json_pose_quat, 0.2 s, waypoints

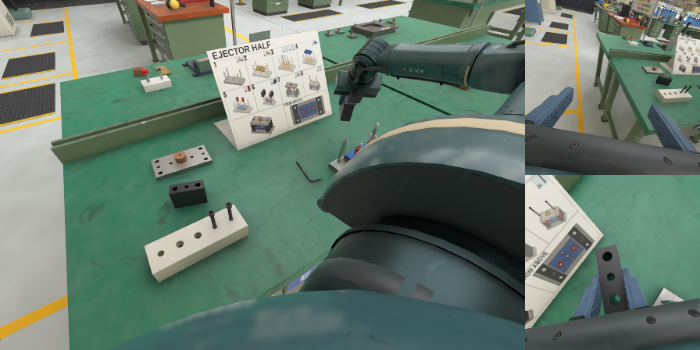R 371 -728 141, 33 -49 -80, -83 -56 0, 30. L 278 389 265, 79 -53 -32, -56 -83 0, 110. Base. Head -46 45. Camera 87 -59 498, 49 -50 -71, -72 -70 0
{"right": {"position": [0.371, -0.728, 0.141], "rotation": [0.146, 0.838, -0.447, 0.276], "gripper": 0.030}, "left": {"position": [0.278, 0.389, 0.265], "rotation": [0.171, 0.776, -0.238, 0.558], "gripper": 0.110}, "base": [0.000, 0.000, 0.000], "head": [-0.797, 0.787]}

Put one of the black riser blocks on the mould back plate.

{"right": {"position": [0.343, -0.727, 0.160], "rotation": [0.125, 0.870, -0.379, 0.291], "gripper": 0.000}, "left": {"position": [0.278, 0.390, 0.265], "rotation": [0.171, 0.776, -0.238, 0.559]}, "base": [0.000, 0.000, 0.001]}
